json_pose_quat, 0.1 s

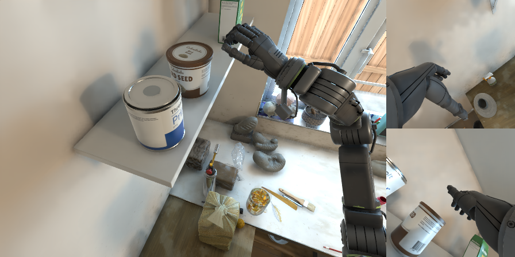R 528 -319 1797, 86 -29 -42, 43 -6 90, 0, tips 54 80 67, 19 67 88, 4 70 93, -11 66 88, -26 58 76. L 503 209 1589, 0 0 -100, -100 0 0, 81, tips 13 10 103, 18 -89 104, 3 -90 105, -11 -90 102, -24 -88 86. Camera 449 90 2019, 26 -62 -74, -93 -36 -3
{"right": {"position": [0.528, -0.319, 1.797], "rotation": [0.448, 0.665, 0.519, 0.295], "gripper": 0.000, "thumb": [0.054, 0.080, 0.067], "index": [0.019, 0.067, 0.088], "middle": [0.004, 0.070, 0.093], "ring": [-0.011, 0.066, 0.088], "little": [-0.026, 0.058, 0.076]}, "left": {"position": [0.503, 0.209, 1.589], "rotation": [0.000, 0.707, -0.707, 0.000], "gripper": 0.081, "thumb": [0.013, 0.010, 0.103], "index": [0.018, -0.089, 0.104], "middle": [0.003, -0.090, 0.105], "ring": [-0.011, -0.090, 0.102], "little": [-0.024, -0.088, 0.086]}}

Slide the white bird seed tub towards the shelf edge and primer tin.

{"right": {"position": [0.512, -0.318, 1.797], "rotation": [0.450, 0.661, 0.522, 0.296], "index": [0.019, 0.068, 0.088], "ring": [-0.011, 0.066, 0.089], "little": [-0.026, 0.057, 0.076]}, "left": {"position": [0.506, 0.210, 1.587]}}
